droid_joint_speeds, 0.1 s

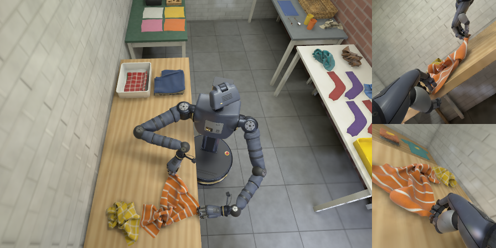R joints 87 49 -95 138 44 -104 114, 445 -191 73, 11 -2 -99, 88 -47 10, 0, tips 18 47 120, 22 61 126, 4 59 126, -13 54 122, -28 55 109. L joints 48 28 -50 67 124 -50 -80, 624 41 0, 17 -62 -76, -20 74 -64, 29, tips 15 -30 125, 21 -75 125, 4 -71 125, -12 -62 122, -28 -64 109. Torso joints 588. Base. Camera 856 7 1423, -51 -14 -85, -26 97 -1

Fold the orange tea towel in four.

[0.00, 0.00, 0.00, 0.00, 0.00, 0.00, 0.00, 1.00, 0.000, 0.000, 0.000, 0.000, 0.000, 0.000, 0.000, 0.000, 0.000, 0.000, 0.000, 0.000, 0.000, 0.000, 0.000, 0.03, -0.02, -0.01, 0.00, -0.02, 0.01, 0.03, 0.74, 0.001, -0.025, 0.000, 0.000, 0.000, 0.000, 0.000, 0.000, 0.000, 0.000, -0.021, -0.004, 0.000, 0.013, 0.000, 0.000, 0.000, 0.000, 0.00]
